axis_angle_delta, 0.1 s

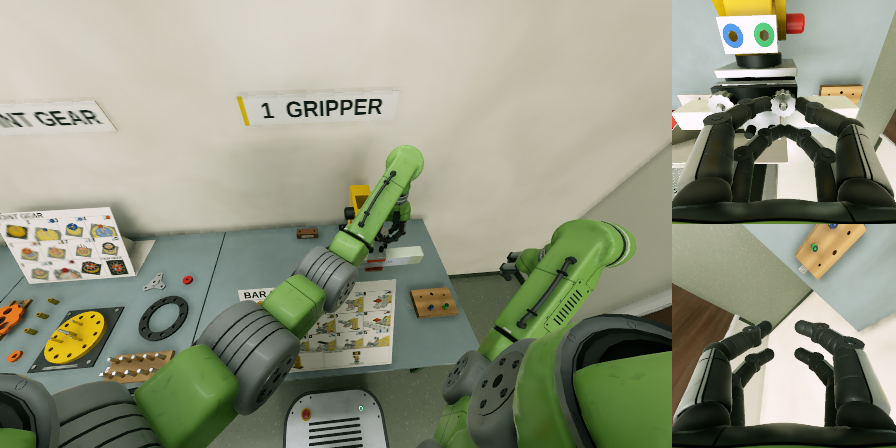R 353 -521 1064, 22 -26 -94, 77 64 0, 24, tips 19 -20 147, 18 20 147, -18 20 147, -18 -20 146. L 527 -200 1059, -4 1 -100, -5 -100 0, 22, tips 19 18 146, 18 -20 146, -18 -4 145, -18 5 145. Base. Camera 111 -10 1611, 65 -6 -76, -9 -100 0

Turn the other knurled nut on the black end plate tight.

right position: 0.0 0.0 0.0; rotation: -0.89 -0.45 0.02 0.1; gripper: 2.4; thumb: 0.0 0.0 0.0; index: 0.0 0.1 0.0; middle: 0.0 -0.1 0.0; ring: 0.0 0.1 0.0
left position: 0.0 0.2 0.1; rotation: -0.02 0.03 -1.00 3.2; gripper: 0.7; thumb: 0.0 -2.6 -1.3; index: 0.0 3.7 -2.0; middle: 0.0 3.4 -2.4; ring: 0.0 -3.4 -2.3
